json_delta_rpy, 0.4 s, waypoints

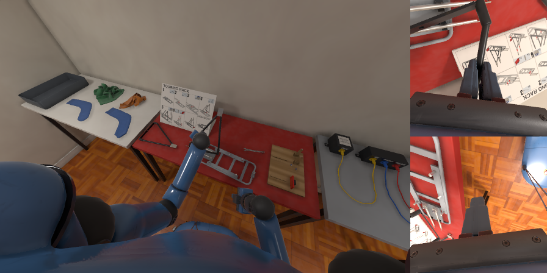R 312 -102 97, 35 26 -90, -93 -2 -37, 0. L 602 143 155, 65 25 -71, 27 81 53, 10. Base. Camera 105 12 804, 61 10 -78, 17 -99 0

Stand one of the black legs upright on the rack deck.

{"right": {"position": {"x": -0.1, "y": 0.5, "z": 0.1}}, "left": {"position": {"x": 11.1, "y": -111.1, "z": -9.7}, "rotation": {"roll": -4.2, "pitch": -22.6, "yaw": -11.0}, "grip": 0.01}, "base": {"forward": -0.1, "left": 0.1, "turn_left": 0.0}}
